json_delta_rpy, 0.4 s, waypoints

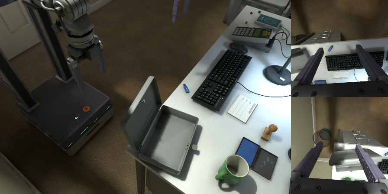R 672 -140 318, 0 0 -100, 0 100 0, 80. L 709 341 318, 0 0 -100, 0 100 0, 80. Camera 1066 -405 791, -36 50 -79, 81 59 1

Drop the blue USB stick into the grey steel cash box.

{"left": {"position": {"x": 7.9, "y": -4.9, "z": -0.2}, "rotation": {"roll": -0.2, "pitch": -1.3, "yaw": -2.5}, "grip": 0.79}}
